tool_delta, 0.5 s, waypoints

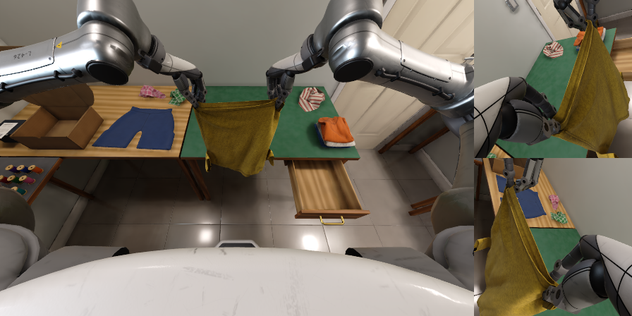R 119 304 399, 6 100 -7, -66 9 74, 0, tips 18 48 134, 28 58 137, 3 50 134, -11 49 130. L -133 302 389, -5 100 -6, -67 -8 -74, 0, tips 21 -62 130, 25 -74 136, 6 -69 133, -11 -68 131. Base. Head 0 56. Camera 1496, 0 83 56, 100 0 0

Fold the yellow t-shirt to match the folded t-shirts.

R501501522500500500500t504534481i491473487m503491494r500503501 L500499522501499499500t502477486i498522493m500504499 B500500500
